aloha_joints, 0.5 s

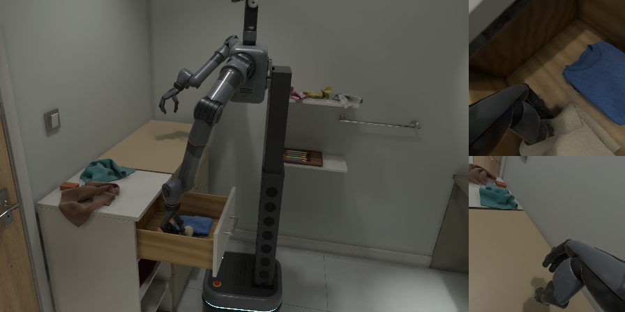R joints 51 92 -85 126 37 -30 58, 500 -269 1143, -5 -1 -100, 94 34 -5, 41, tips 17 18 124, 26 76 125, 6 76 125, -15 76 121. L joints 25 67 -98 76 65 -16 32, 273 475 818, -57 5 -82, -82 7 57, 3, tips 12 -31 124, 24 -48 124, 6 -52 127, -13 -48 121. Torso joints 941. Base. Camera -30 1776 1735, 6 -92 -38, -99 -9 5
[0.442, 1.164, -1.702, 1.333, 1.129, -0.286, 0.559, 0.03, 0.012, -0.031, 0.124, 0.024, -0.048, 0.124, 0.006, -0.052, 0.127, -0.013, -0.048, 0.121, 0.884, 1.607, -1.491, 2.203, 0.652, -0.530, 1.008, 0.43, 0.017, 0.018, 0.124, 0.026, 0.076, 0.125, 0.006, 0.076, 0.125, -0.015, 0.076, 0.121, 0.941, 0.000, 0.000, 0.000]

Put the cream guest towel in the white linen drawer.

[0.348, 1.095, -1.593, 1.220, 0.968, -0.183, 0.640, 0.00, 0.019, -0.054, 0.116, 0.023, -0.039, 0.120, 0.006, -0.041, 0.122, -0.013, -0.047, 0.121, 0.884, 1.607, -1.491, 2.204, 0.651, -0.530, 1.009, 0.43, 0.017, 0.018, 0.124, 0.026, 0.075, 0.125, 0.006, 0.076, 0.125, -0.015, 0.076, 0.121, 0.941, 0.000, 0.000, 0.000]
